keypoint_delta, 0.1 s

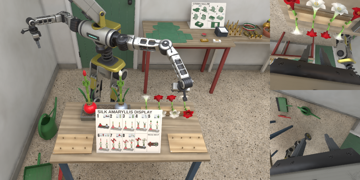R -814 985 1604, 0 100 0, -51 0 86, 64. L 315 990 1061, -9 82 56, -99 -11 0, 32. Base. Camera 1254, 2 68 73, 100 -3 0

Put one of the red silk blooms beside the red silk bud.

R500500500 L500499500 B500500504
